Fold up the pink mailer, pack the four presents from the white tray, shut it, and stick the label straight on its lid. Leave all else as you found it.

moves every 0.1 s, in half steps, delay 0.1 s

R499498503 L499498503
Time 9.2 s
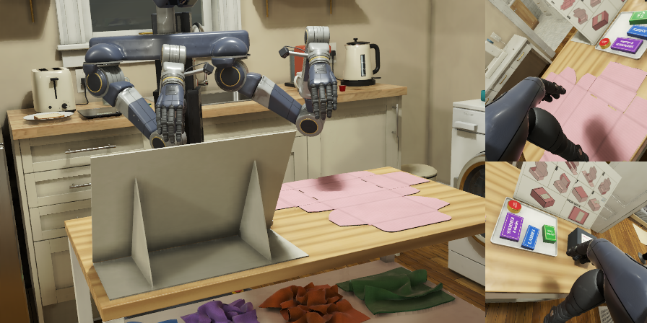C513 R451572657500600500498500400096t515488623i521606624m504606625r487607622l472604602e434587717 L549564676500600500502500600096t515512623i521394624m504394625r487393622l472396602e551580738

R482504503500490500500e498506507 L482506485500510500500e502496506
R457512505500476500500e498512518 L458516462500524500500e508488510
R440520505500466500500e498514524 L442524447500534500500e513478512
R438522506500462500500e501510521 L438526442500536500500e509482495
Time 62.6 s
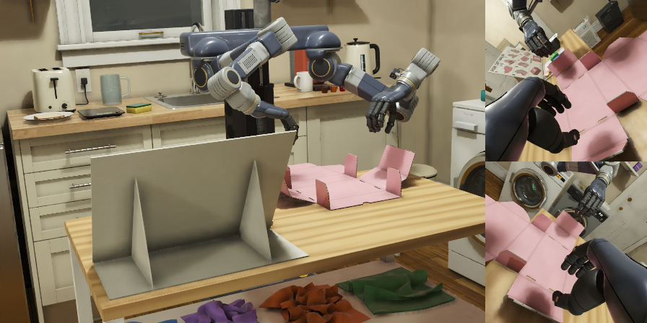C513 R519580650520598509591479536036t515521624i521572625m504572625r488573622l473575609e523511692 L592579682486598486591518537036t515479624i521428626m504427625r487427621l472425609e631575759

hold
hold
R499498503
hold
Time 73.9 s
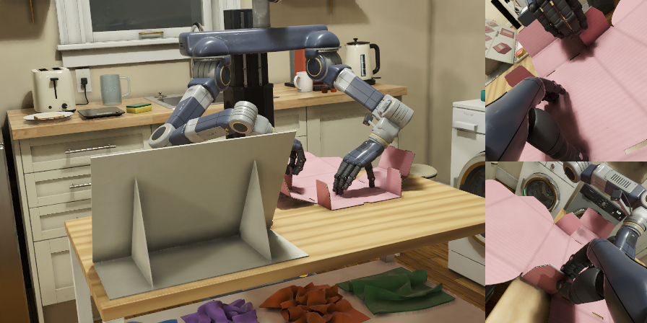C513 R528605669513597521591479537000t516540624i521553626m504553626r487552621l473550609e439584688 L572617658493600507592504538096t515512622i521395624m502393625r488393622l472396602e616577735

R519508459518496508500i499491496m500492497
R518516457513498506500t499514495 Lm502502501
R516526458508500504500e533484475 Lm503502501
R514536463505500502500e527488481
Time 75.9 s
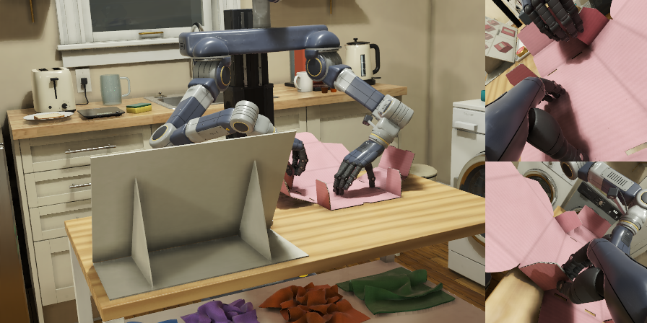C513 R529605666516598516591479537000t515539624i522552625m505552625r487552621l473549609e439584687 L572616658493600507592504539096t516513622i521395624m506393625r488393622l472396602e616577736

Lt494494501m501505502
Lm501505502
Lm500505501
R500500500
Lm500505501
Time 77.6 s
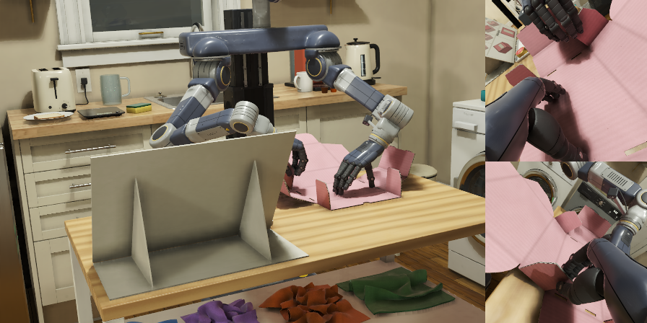C513 R529605666516597516591479537002t515537625i521554626m505554626r487553621l473550609e439584687 L572617658493599507592504539096t515512622i521395624m504393625r488393622l472396602e616577736

Rt500495500i500506500m500506500r500507500l500507500 Lt495495500
Rt500487500i500513500m500514500r500510500l498517500
Rt500486500i500515500m500515500r500514501l499516501 Lt497495501m500506503
Ri500512500m499512500r500511501l500515500 Lt498494501
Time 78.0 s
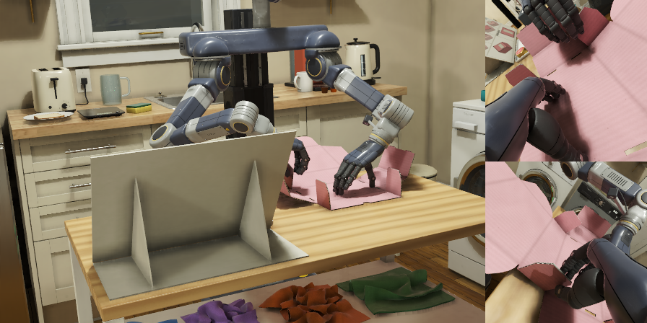C513 R529605666516597516591479537021t515528625i521564625m505564625r487562621l472563609e439584687 L572617658493599507592504539096t515513622i521395624m504393625r488393622l472396602e616577736

Rr500509500l501509500
Lm500506502
hold
hold
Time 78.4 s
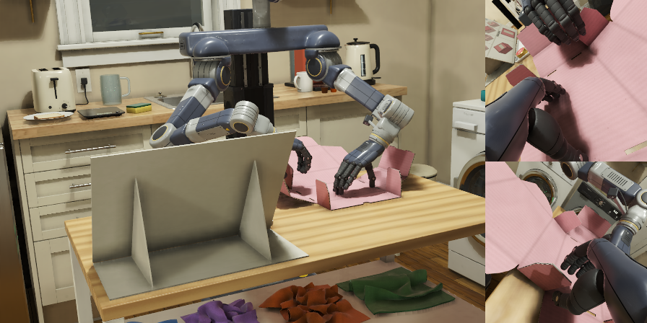C513 R529605666516597516591479537037t515521625i521573625m504573626r487573621l473575609e439584687 L572616658492599507592504538096t515512622i521395624m504393626r488393622l472396602e616577736

hold
R500490500 L500522506
R501454497 L498508507502502495500m500507501
R505424490 L497494510500502494500
R512428470499500503500 L496486517495500493500m500507501
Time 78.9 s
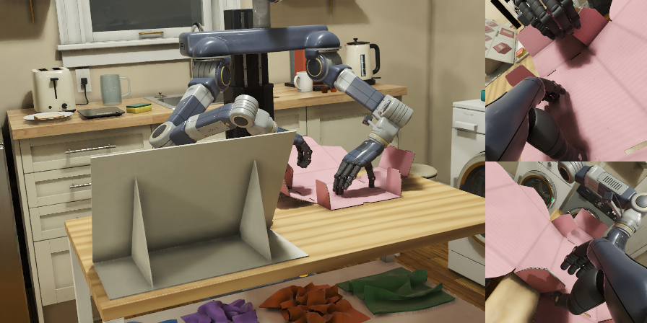C513 R529596665516597516591479537037t515521625i521573625m504573626r487573621l473575609e440580683 L572616659494600506593503537096t513508623i521395624m504396626r488393622l472396602e617577736

R523450448497500503500e532444449 L494482524492500495500t501502501
R534474425496500506500e547444448 L493486526490500495500t502504500m500496499
R539492411496500506500e563448451 L491494527490500495500t502504500m500494499
R541502405496500506500e571450456 L491500527490500495500t501503500
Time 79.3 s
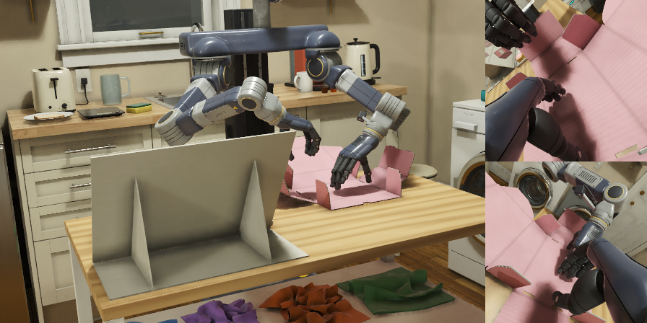C513 R535589652512598514591483537037t515521625i521573625m504573626r487573621l473575609e446571675 L571614663498600500593502538096t514510623i521395624m504398626r488393622l472396602e619579740

R538506407496500506500e575450461 L489502528490500495500
R536512414494500507500 L490504525492500496500
R530524427 L491508522493500498500
R518542452497500503500 L495516515495500498500
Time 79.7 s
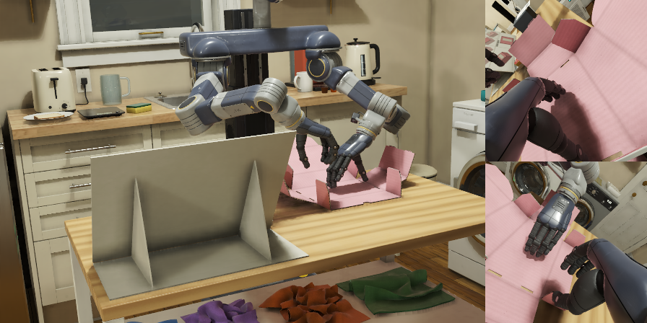C513 R543591632508599512592488538037t515521625i521573625m504573626r487573621l473575609e462560667 L569614667501600493593502538096t515513623i521395624m504394626r488393622l472396602e620583746

R508558476 L496522506
R502564489 L499524503
R500556494 L501526502m500499500
R501532497 L501526502
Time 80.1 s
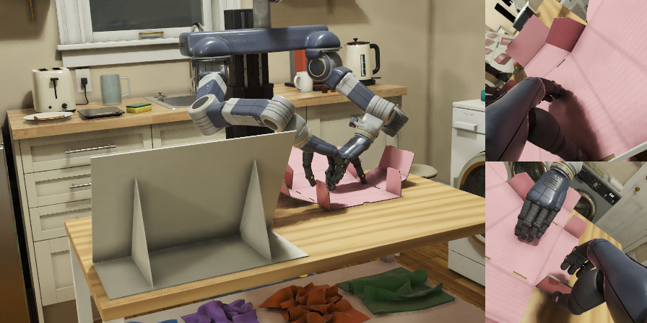C513 R545602627507599511592489538037t515521625i521573625m504573626r487573621l473575609e471561666 L568617669501599490593503538096t514514622i521395624m504394625r488393622l472396602e620586750

Lt501498501e499500498
hold
Lt501497501m500498501
Lt502497501
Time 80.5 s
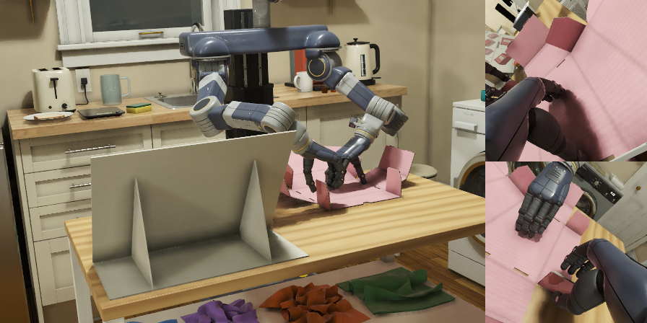C513 R546605627507599511592489538037t515521625i521573625m504573626r487573621l473575609e472562667 L568617668501599490593503538096t514514622i521395624m504395624r488393622l472396602e620585750

Lt502496501
R499500498
Lm500497502
R501500497 Lt502496502
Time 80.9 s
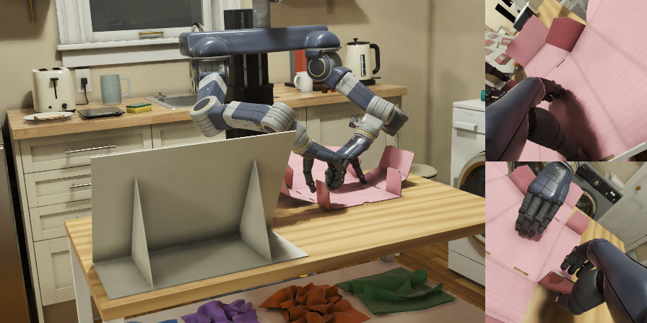C513 R545605626507599511592489538037t515521625i521573625m504573626r487573621l473575609e472562667 L568617668501599489593503538096t515513622i521394624m504394624r488393622l472396602e620585750

hold
R500500500
Rt500503500i500498500m500498500r500499500l500499500 Lt502496501
Rt500506500i500495500m500494500r500496500l500496500
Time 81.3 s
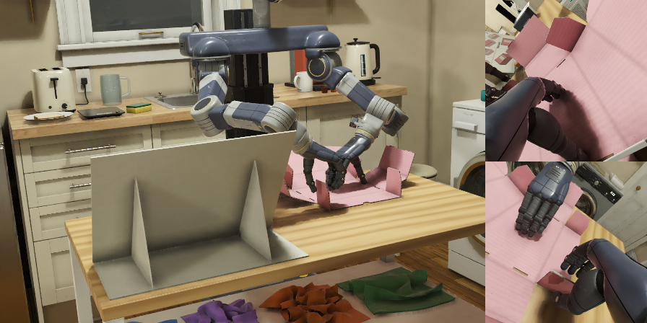C513 R546605626507599511592489538037t515521625i521573625m504573626r487573621l473575609e473562667 L568617669501599489593504538096t515513623i521395624m504394625r488393622l472396602e620585750

Rt500506500i500495500
Rt500505500i500495500m500494500r500496500l500496500
Rt500505500i500495500m500494500r500496500l500495500
Rt500504500i500495500m500494500r500496500l500495500 Lt502494502
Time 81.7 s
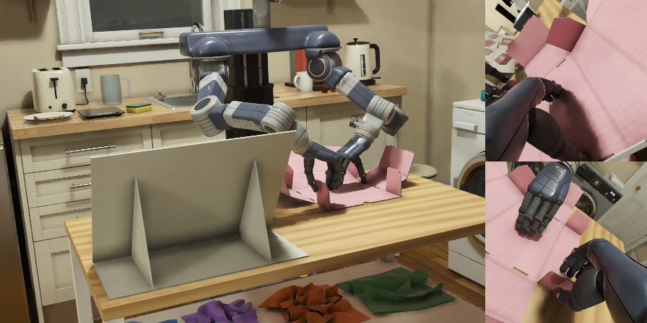C513 R546605626507599511592489538024t515527625i521567626m504566626r487569621l473570609e473562667 L568617668501599489593503538096t515514622i521395624m504394625r488393622l472396602e620585750

Rt500504500i500494500m500494500r500496500l500495500
Rt500504500i500494500m500494500r500496500l500494500
Rt500505500i500494500m500494500r500496500l500494500
Rt500505500i500494500m500494500r500496500l500494500 Lt502494502
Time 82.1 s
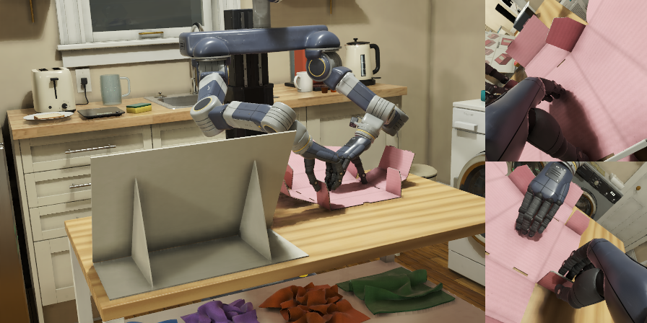C513 R546605626507599511592489538011t515532625i521559626m504558626r487563621l473563610e473562667 L568617669501599489593503538096t515513622i521395624m504394625r488393622l472396602e620585750

Rt500505500i500494500m500494500r500496500l500494500 Lm500497500
Rt500505500i500494500r500496500l500494500 Lt503493502
Rt499505500r500496500l500495500
Rt500504498i500497498m500498498r500490500l500493500
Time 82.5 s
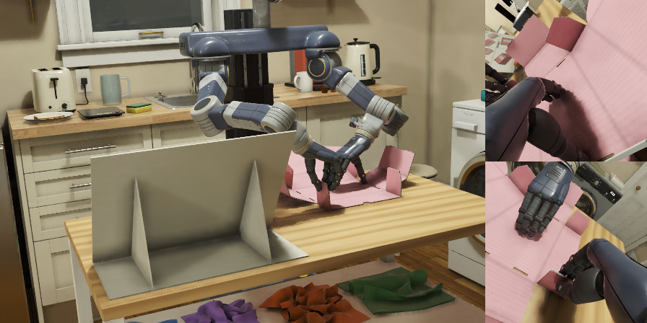C513 R546605626507599511592489538001t515537625i521553626m504553626r487558621l472555610e473562667 L568617668501599490593503538096t515513623i521395624m504393625r488393622l472396602e620585750

Rt501509496i499495497m500496497r500489500 Lm499497501
R496500506490502497500t502514494i499493496m500495497 Lm499498501
R493496515478504491500i499494498r501498499e434526512 Lt502493502
R489492523474504488500t502515495r501496498
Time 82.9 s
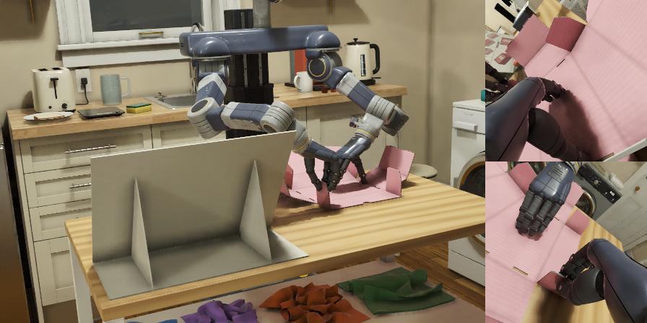C513 R545605627509599505592490538000t515538624i521551625m504551625r487551623l472550610e470563667 L569617668501599490593503538096t515513623i521395624m504393625r488393622l472396602e620585749

R488492526477502489500
R489494532485502493500t502514495r501497498 Lt502492502
R487494539492502496500r501496498
R484500542 Lt503491502m498498501
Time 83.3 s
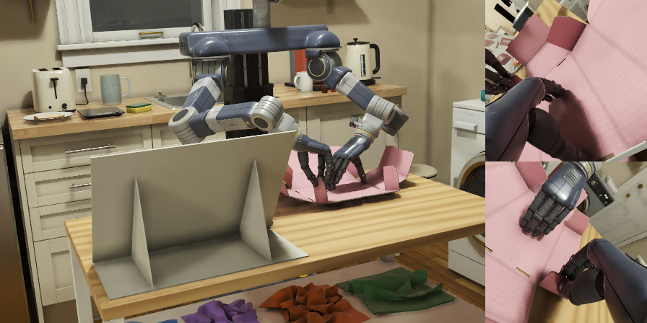C513 R543603632515598489592490537000t514538624i521551625m503551625r487551622l473549610e456570671 L568617669501599490593503537096t514513623i521395624m506393625r488393622l472396602e620585750

R483506545r501498499 Lm496499501
R485516544e473518519 Lt504491502
R486526542505498502500t506514495m501497499e477518517 Lt504492502m496502501
R486538537e482524520 Lt504494501
